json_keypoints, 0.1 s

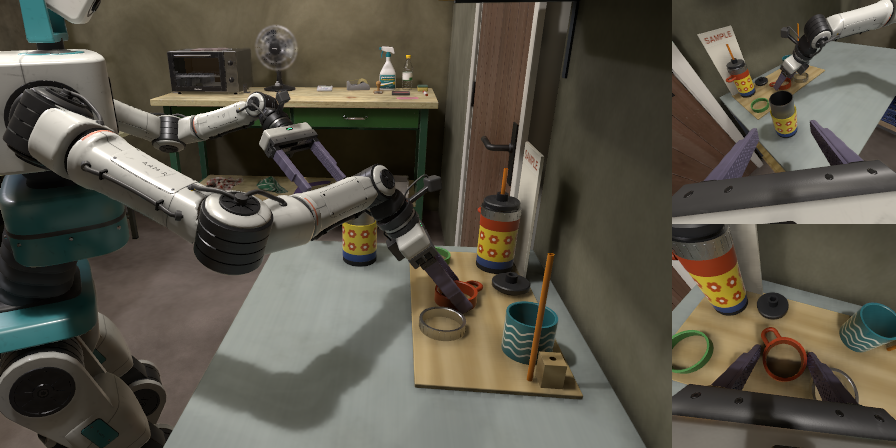R 642 -428 27, 55 -28 -79, -45 -89 0, 86. L 550 -74 152, 23 -80 -56, -96 -27 0, 95. Camera 75 -1028 489, 43 82 -38, 88 -47 -1
{"right": {"points": [576.7, -394.8, 121.5, 666.3, -381.2, 26.7, 618.2, -475.5, 26.8]}, "left": {"points": [522.9, 21.9, 219.6, 495.0, -89.4, 152.1, 605.6, -57.8, 152.3]}}

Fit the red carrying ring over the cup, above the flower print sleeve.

{"right": {"points": [576.7, -394.8, 121.6, 663.4, -387.1, 26.8, 621.2, -469.7, 26.9]}, "left": {"points": [522.9, 21.9, 219.5, 495.0, -89.4, 152.0, 605.6, -57.8, 152.3]}}
